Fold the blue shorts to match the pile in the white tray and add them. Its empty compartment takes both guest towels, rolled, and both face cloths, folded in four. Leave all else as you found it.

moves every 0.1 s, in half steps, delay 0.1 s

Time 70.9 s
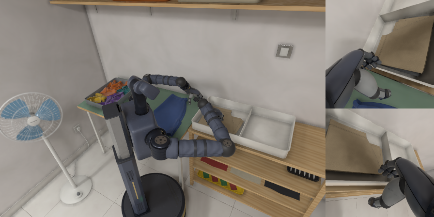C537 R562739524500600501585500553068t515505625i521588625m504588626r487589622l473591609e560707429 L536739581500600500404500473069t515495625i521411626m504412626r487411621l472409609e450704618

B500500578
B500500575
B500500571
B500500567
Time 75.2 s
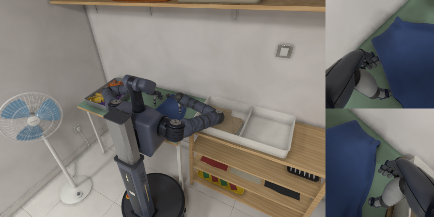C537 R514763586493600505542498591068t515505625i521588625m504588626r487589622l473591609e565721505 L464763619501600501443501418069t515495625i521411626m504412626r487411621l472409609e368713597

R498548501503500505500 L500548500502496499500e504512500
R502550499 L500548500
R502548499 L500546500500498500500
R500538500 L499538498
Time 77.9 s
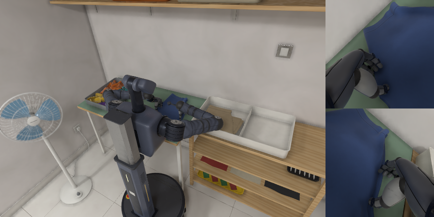C537 R513778586491599506542498591069t515505624i521589625m504589625r487589622l473591609e564730502 L464778619501600502445502417043t515483624i521424625m504425625r487430621l473428609e369719596

Rt501500500 L498500501
Lt500503501i500497501m500497501r500495501l499495501
Rm500501499 L497496502t500509501i500491501m500490501r500487501l499487501
L497494502t500512500i500487500m500486500r500485501l500482499
L498492504t500511500m500487500r500486499
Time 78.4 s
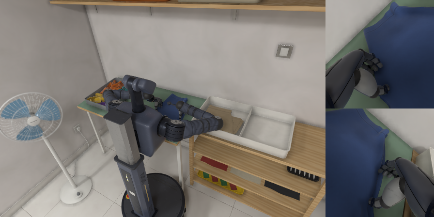C537 R513778586491599506542499591069t515505624i521589625m504589625r487589622l473591609e564730502 L463777619501600502445502417054t515488625i521418626m504420625r487421622l472419610e368718596

Rm500500501 L499490503m500491500r500491499
L501492502m500497500
L500494500l500499500
Lt500499500m500501500
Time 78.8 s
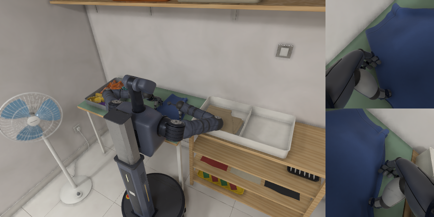C537 R513778586491599506542499591069t515505624i521589625m504589625r487589622l473591609e564730502 L463775620501600502445502417072t515497625i521411625m504409625r487410622l473409608e368718596

Rt502501501 Ll500499500
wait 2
Rt502501500
Rt501502500i500499500m500499500r500494500l500495501
Rt501507500i500496500m500498499l500495501
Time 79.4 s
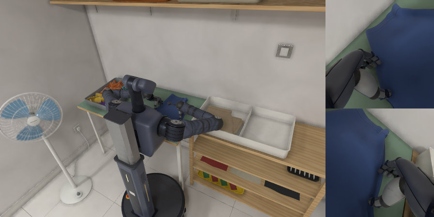C537 R513778586491599506542499591069t515505625i521589625m504589626r487589622l473591609e564730502 L463775620501600502445502417071t515496625i521411625m504410625r487410622l472408608e368718596

Rt501511500i500493500m500496499l500496500
Rt501510500i500495500r500498500l499500499
Rt501507500r500497500l499500498
R501510502m500498501r500496500l499500498
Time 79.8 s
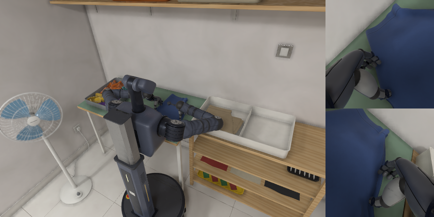C537 R513778586491599506542499591063t514507625i521583625m504586625r487583622l473582611e564730502 L463775619501600502445502417071t515496625i521411625m504410625r487410622l472408608e368718596

Rt501505500
Rt501504500l500500499 L501502502
Rm500499500 L502502503
Rt501504500r500499500
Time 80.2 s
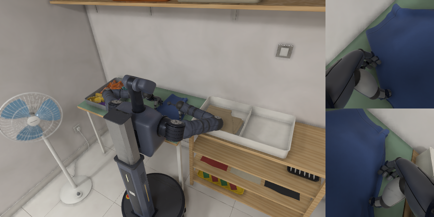C537 R513778586491599506542499591063t514506624i521583625m504584625r487580622l473582609e564730502 L463775620501600502445502417071t515496625i521411625m504410625r487410622l472408608e368718596

Rl500499500
Rt501504500
Ri500501500
L498504501
L498508501
L498512501
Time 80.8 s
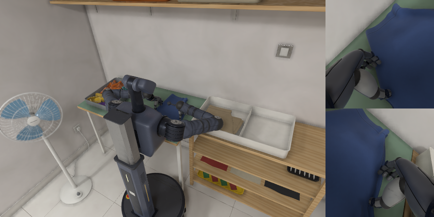C537 R513779586491599506542498591063t514506624i521583625m504584625r487579622l473581609e564730502 L463775620501600502445502417071t515496625i521411625m504410625r487410622l472408608e368718596

L499512503
Rt501503500 L499510503
hold
hold
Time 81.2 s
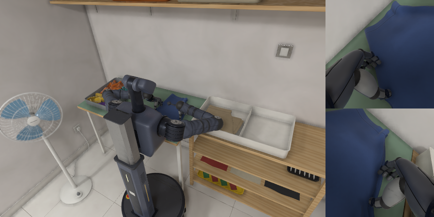C537 R513779586491599506542498591063t514506624i521583625m504584625r487579622l473581609e564730502 L463777620501600502445502417071t515496625i521411625m504410625r487410622l472408608e368719596

hold
L500504500t499500499
L500506500
L501508502m501501500
L501508502
Rr500499500
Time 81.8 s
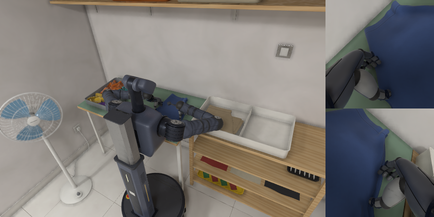C537 R513779586491599506542498591063t514506624i521583625m504584625r487579622l473581609e564730502 L463778620501600502445502417071t515496624i521411625m504410625r487410622l472408608e368719596

L498508501
L498510501
Lt499500501
hold
Lm500501500
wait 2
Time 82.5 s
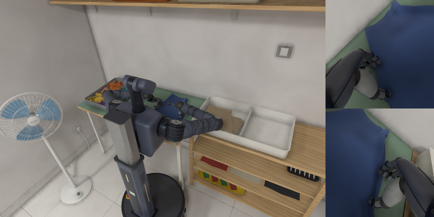C537 R513779586491599506542498591063t514506624i521583625m504584625r488578622l473581609e564730502 L463778620501600502445502417071t515496625i521411625m504410625r487410622l472408608e368719596

R500508500t501508501i500498500m500498500 Lt499493500i500509500m500509501r500508500l500508501
R499508498t501513500i500495500m500497500 L496510498t500489499i500513500m500512500r500512500l500512501
R498508497t501519499i500492499m500495499 L495510496t500489500i500512500m500512500r500512500l500513500
R500510496t501519498i500492499m500495499l500499500 L494508494t500489500i500512500m500512500r500512500l500511500
R500510496t501518498i500492499m500494499r500497500l500496500 L494508494t499488500i500512500m500512500r500512500l500512500
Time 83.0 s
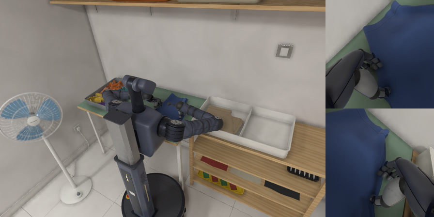C537 R513778585491599506541498591051t515514624i521578625m504581625r488578622l473581609e564730502 L462778619501600502445502417054t516491624i521423625m504420625r487422622l472422609e368719596

R500508496t501515499i500493500m500494500r500495500l500495500 L495508496t499489500i500512500m500512500r500512500l500512500
R501508497t501513499i500493500m500494500r500494500l500495500 L496508498t499489500i500511500m500513500r500507500l500505500
R501508497t501512498i500494499m500495500r500494500l500495500 L495508496t499503500i500506500m500508500r500505500l500505500
R500508496t500512498i500493499m500494500r500494500l500494500 L495508496i500505499m500506499r500503500
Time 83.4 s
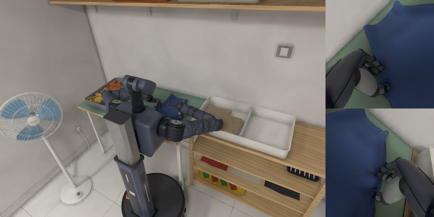C537 R512779584491599506542498591031t516526623i521570625m504573624r488572622l473574609e564730501 L461778618501600502445502417033t516483625i521435626m504434626r487435622l472433609e367719595

R498508497t500511498i500494499m500495500r500495500l500495500 L495508496t500494499i500504499m500502499r500507500l500507500
R498508497t500509498i500495499m500495499r500496500l500496500 L493508493t500487498i500507498m500503498
R498508494t500507498i500495499m500494499r500496500l500496500 L492508491t501482497i500509498m500504499
R497508492l500496500 L493508493500502500500t501483497i500509498m500506499
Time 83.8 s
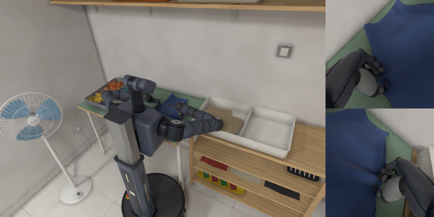C537 R512779584491599507542497591016t516536621i521564624m504570624r488566622l472568609e564731501 L461778617501600502445502417022t516475624i521440625m504435625r487442622l472440609e366719595

R497508492m500495500r500498500 L496508493t501487497i499508498m500506499r500502500l500502500
R495508492t500502500i499497500m500495500r500498500l500498500 L496506493t500491498i499507498m500507499r500503500l500503500
R494508490r500498500l500498500 L493506493t500493498i499507498r500504500l500503500
R494510490t500502500i500497500m500493499r500498500 L492508491i500507498m500507498l500503500
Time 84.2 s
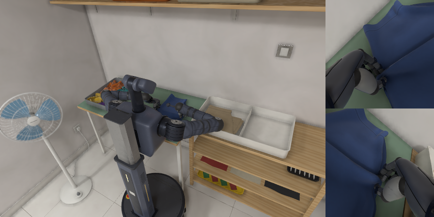C537 R512779583492599507542497591012t516539621i521562624m504570625r488564622l472565609e564731500 L460778616502600503444503417010t516466622i520444624m504438625r487444622l472442609e365719594

R495510489t500502500i500497500r500498500l500498500 L494508490t500493498i500507498m500507498r500503500l500503500
R494510487t500502500i500497500m500492499r500498500 L494506490t500495499
R495510489t500502500i500497499m500492499r500498500l500498500 L492506491t499496500i500506499r500502500l501502500
R495510489t500502500i500497499r500498500 L493508493t499499500i500505499
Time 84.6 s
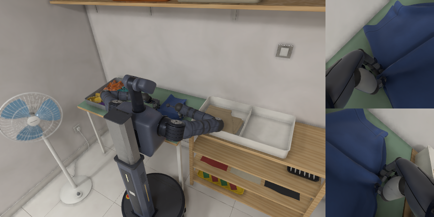C537 R511779582492599508542496591008t516541621i521559624m504569625r488561622l472563609e564731500 L459778615502600503444503417007t517464622i521445625m504439626r487448622l472446609e364719594

R496512490i500497499m500491498l500498500 L494508494t499501501i500504499m500506499r500502500l500502500
Rt500502499r500498500 Lt499502501i500504499r500502500
Ri500497499 Lt499503501
Rl500499500 Ll500501500
Lr500501500
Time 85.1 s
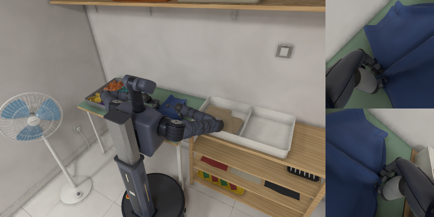C537 R511779582492599508542496591006t516542620i521558623m504568625r488558622l472560609e564731500 L459778615502600503444503417009t516467623i521446625m504440626r487450622l472448609e364719594

Ri500497500 Lt499502501i500503500
hold
Rt500505499i500496499m501491499 L497506495t500498500i499505499m500506499r500501500l500501500
R497510492t501506498i500495498m501490498 L497504495t500490497i499509497m501508498l500502500
Rr500499500l500499500 Lt501483494i499513495m501509497r500502500
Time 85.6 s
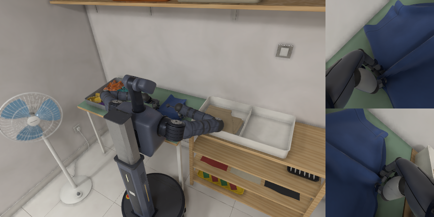C537 R511779582492599508542496591005t516543620i521558624m504567625r488558622l472560609e564731500 L459778615502600503444503417008t516467624i521446626m504442626r487451622l472449609e364719594

R496510493t501506498i499494498m500490498 L496502498t501483494i499513495m501509497
R496508493 Ll501501500
Rr500499500 Li499513495
Rt501507498i500493498m500492498r500498500l500499500 Lt501485495m500508497
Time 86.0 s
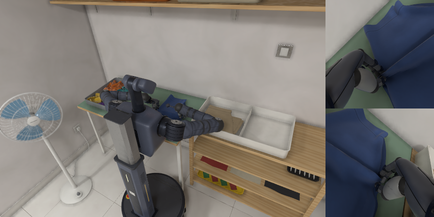C537 R511779581492599507542497591003t516544621i521558624m504564625r488557622l472559609e564731500 L459778614502600502444503417002t516463623i521447626m504445626r487453622l473451610e364718594

R498508494 L498502497i499514495
Rt501507497m500492498l500498500
Rt501508497i499491497m500495499r500499500 Lt500484494m500509496
Rr500499500l501498500 Lt500483494i497514494
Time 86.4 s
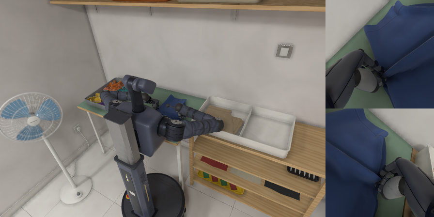C537 R511779581491599507542497591000t516545621i521558624m504556623r488555622l472557609e564731499 L459777614502600502444503417001t517463623i523448626m504446626r487453622l473451609e364718594

Rm500498500 L499502498t500482494m501509496
Rt501508497i500490497m500498500r500498500l500498500 Li496514494
hold
Rt501509497i500489497 Li497515494
Rm500498500l500499500
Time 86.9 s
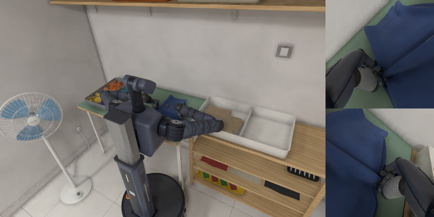C537 R511779581491599507542497591000t516545621i521558625m504554624r488554622l472555609e564731499 L459777614501600502444503417001t516463623i520448626m504446626r487453622l473451609e364718594

Rt501509496r500499500
Rt501510496i499488496m500498499r500498500l500498500
hold
R499504498 L498500501
R499498498i499488496 L498494501
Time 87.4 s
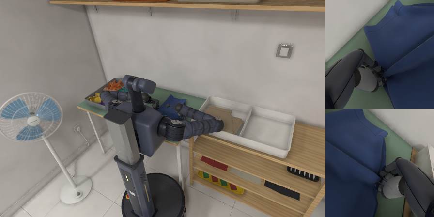C537 R511779581491599507542497591000t516545621i521558625m504552623r488551622l472553609e564731499 L459777614501600502444502417001t517463624i522448626m505447626r487453622l473451609e364718594

R497490499 L501486502
R498480501 L501480502
R501472502t501511495i499488496m500499500 L502476503500498500500
R501472502 L502474503
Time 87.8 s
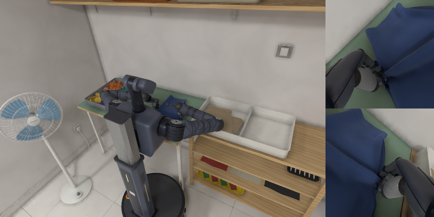C537 R511775581491599506542498591000t516545622i522558626m504552623r488551622l472553609e565730500 L459774615501600502445502417000t517463624i522448626m505448626r487453622l473451609e364717594

R501472502r500499500 L504474502
R499472503i498488496 L502476503
R499476503l501499500 L502480503
R501482502497500499500m501498500 L502484503
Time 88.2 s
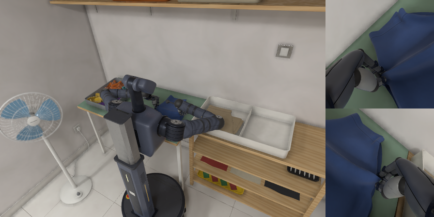C537 R511769582491599506542498591000t514545621i521557626m504552623r488550622l472553609e565727501 L460769615501600502445502417000t517463624i522448626m505448626r487453622l473451609e364716595

R501488502t503512495i500487495 L501488502
hold
Rm500498499r500499500
hold
hold
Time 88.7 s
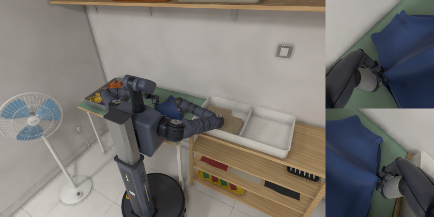C537 R511768582491600505542499591000t515545622i522557626m504551624r488550622l473552609e565726502 L460767615501600502445502417000t517463624i522448626m505448626r487453622l473451609e364715595

hold
hold
hold
L499500498
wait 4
R497504502
R494508506
R491514508503498501500
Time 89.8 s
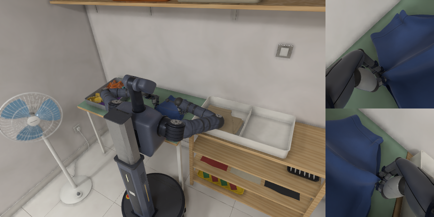C537 R511768582491600505542499591000t515545622i522557626m504551624r488549622l473552609e565726502 L460767615501600502445502417000t517463624i522448626m505448626r487453622l473451609e364715595

R492516510
R492518510502500499500
R492518510e494504509
R494520509e494504506 L498498501
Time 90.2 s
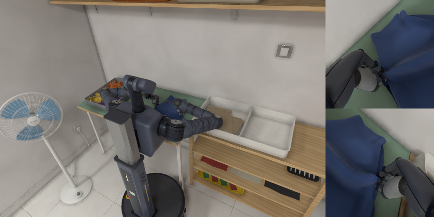C537 R509772584491599506541498591000t515545622i522557626m504551624r488549622l473552609e563729504 L460767615501600502445502417000t517463624i522448626m505448626r487453622l473451609e364715595

R496520509e493508504
R497516507e495508503
R499512506
hold
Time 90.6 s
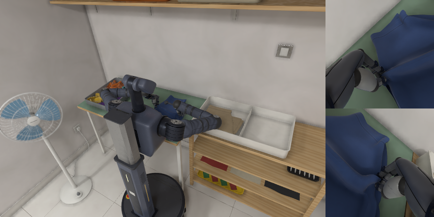C537 R508776586492599506541498591000t515545622i522557626m504551624r488549622l473552609e561730505 L460767615501600502445502417000t517463624i522448626m505448626r487453622l473451609e364715595

hold
hold
hold
R500498500499498498500t501508497i498492497m500502500r499504501l499503501
R501496502499496498500t500488503i499509501m500514503r499516502l497513503
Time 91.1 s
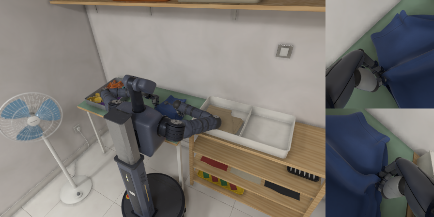C537 R508776587492599506541498591000t515545622i522557626m504552624r487550622l473553609e561730505 L460767615501600502445502417000t517463624i522448626m505448626r487453622l473451609e364715595

R501496502498494497500t500466504i499526501m499533503r499533501l498532501
R501496502498494497500t500458503i500531500m500535501r499534499l500533499
Ri500524499r501523498
Ri500513498m500512498r501512498l502512497
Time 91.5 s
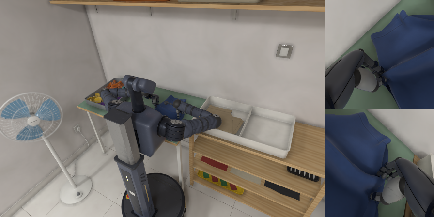C537 R508776587494600505537498593065t515507625i521587626m504587626r486586623l471587610e562729506 L460767615501600502445502417000t517463624i522448626m505448626r487453622l473451609e364715595

Rt500495499i500505499r501506499l501506498
Rm500502500
hold
hold
hold
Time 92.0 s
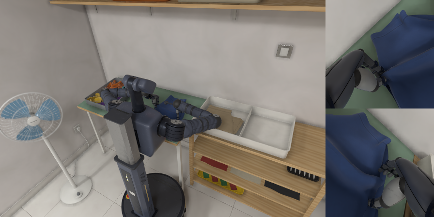C537 R508776587494600505537498593075t515502624i521591625m504592625r487592622l472593608e562729506 L460767615501600502445502417000t517463624i522448626m505448626r487453622l473451609e364715595

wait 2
R500496500
R503494501502498499500
R506492501
R507492503499500498500
R507490503
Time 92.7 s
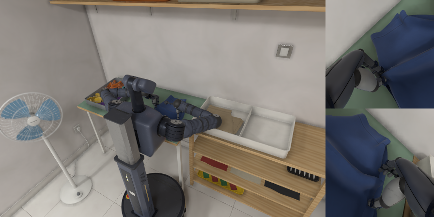C537 R509775587494600505537497593075t515502624i521591625m504592625r487592622l472593608e562728505 L460767615501600502445502417000t517463624i522448626m505448626r487453622l473451609e364715595

R507490503
R507490503
R507490503
R507492503
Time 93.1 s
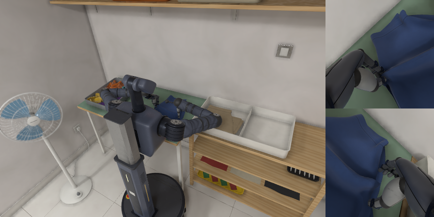C537 R510773588495600504537498593075t515502624i521591625m504592625r487592622l472593608e562727506 L460767615501600502445502417000t517463624i522448626m505448626r487453622l473451609e364715595

R507492503
R506492501
R503494501
hold
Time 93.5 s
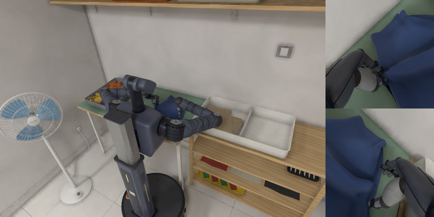C537 R512771588495600505537498593075t515502624i521591625m504592625r487592622l472593608e563726505 L460767615501600502445502417000t517463624i522448626m505448626r487453622l473451609e364715595

hold
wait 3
R500504500
R500510500501498502500
R502516499500498504500
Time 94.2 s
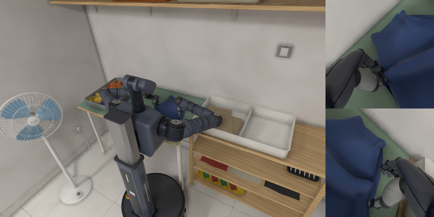C537 R512771589494600505537498593075t515502624i521591625m504592625r487592622l472593608e563727505 L460767615501600502445502417000t517463624i522448626m505448626r487453622l473451609e364715595

R502518499499500506500
R500520500499500506500
R500520500500500504500
R502516499
